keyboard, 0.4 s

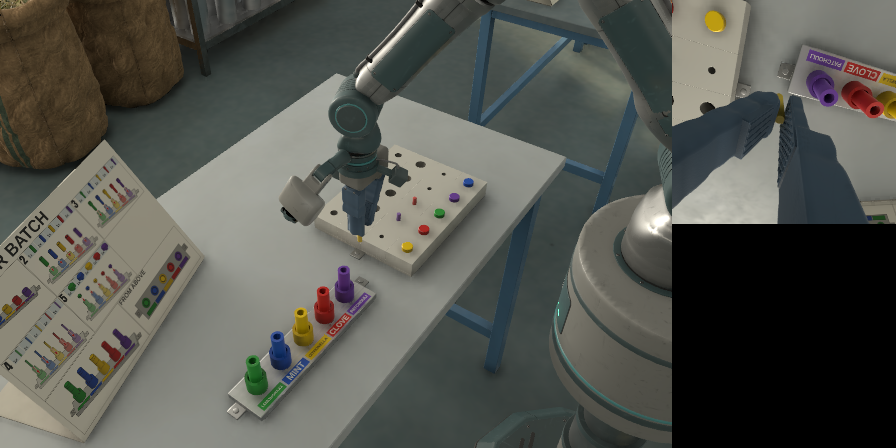R 12 783 826, -1 100 -2, -62 -2 -79, 6. Base. Camera 929, -2 68 73, 100 4 0

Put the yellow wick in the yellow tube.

> a55 f1 s79 k1 x2
